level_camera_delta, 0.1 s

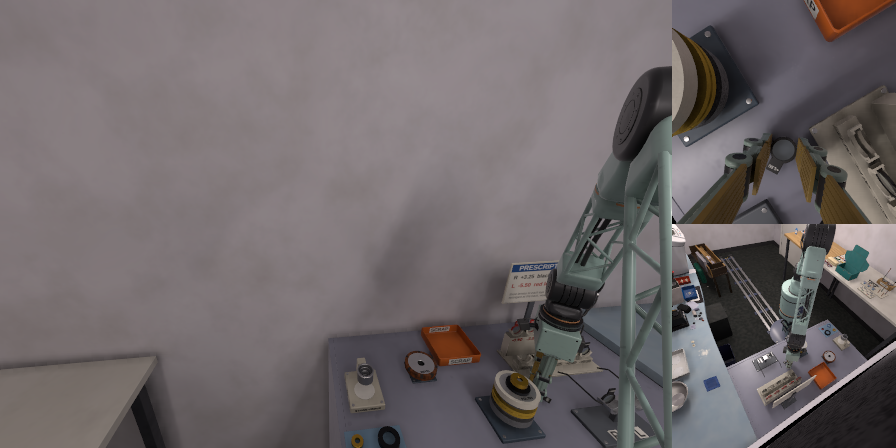R 594 726 588, 0 100 0, 53 0 85, 36. Camera 757, 0 34 94, 100 0 0

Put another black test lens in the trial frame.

R494501499500501500494
